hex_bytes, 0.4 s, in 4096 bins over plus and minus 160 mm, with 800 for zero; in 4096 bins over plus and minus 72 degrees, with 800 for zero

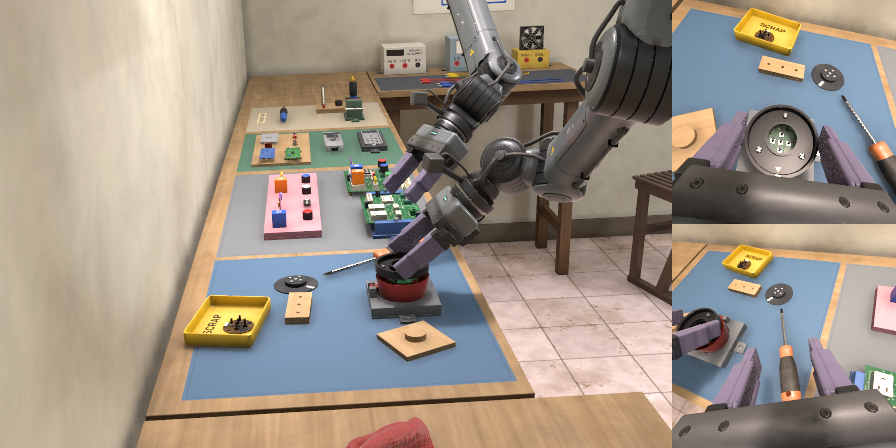R 99 419 1354, -67 64 -38, -50 0 87, 56. L 83 466 1160, -76 65 -2, -2 0 100, 82. Base. Camera 544, -1 33 94, 100 4 0

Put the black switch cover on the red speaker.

8008008008008008006667EB7F68097F5800809265800800800
